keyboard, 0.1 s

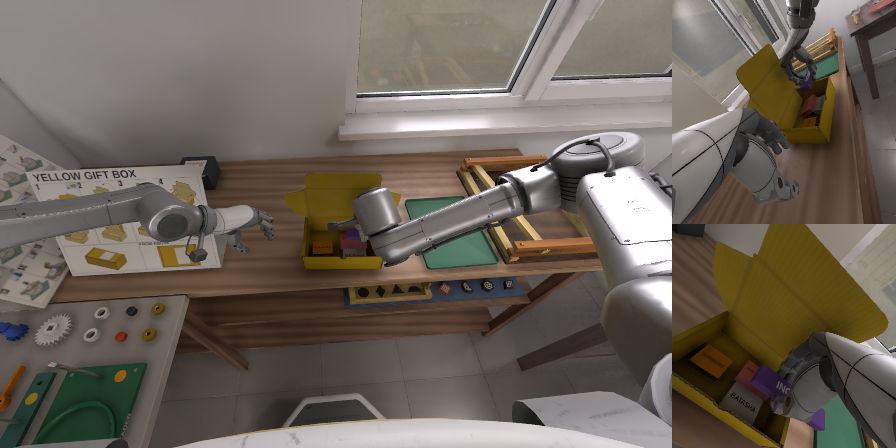R 73 582 441, 9 100 0, -3 1 100, 25, tips 15 29 134, 25 70 135, 7 70 135, -11 70 131. L -203 568 396, 11 99 9, -76 14 -63, 49, tips 13 -18 134, 25 -83 135, 7 -83 135, -11 -84 131. Base. Camera 701, 0 78 63, 100 0 0

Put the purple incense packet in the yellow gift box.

R> a23 f1 w1 x15
